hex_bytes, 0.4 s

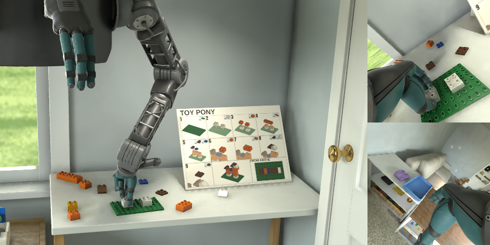R -178 180 958, 0 100 0, 41 0 -91, 96, tips 15 -12 123, 21 106 124, 4 106 125, -13 107 122. L -160 724 1686, 0 100 1, 35 1 -94, 25, tips 15 -25 124, 23 -65 125, 6 -66 124, -10 -42 56. Base. Camera 1535, 1 26 97, 100 -3 0

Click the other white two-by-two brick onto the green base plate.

800800800800800800000800800800800800800800800800800800800803803842800800800E3A7F683081F8057E78108017EF80E8007F47F5800800800
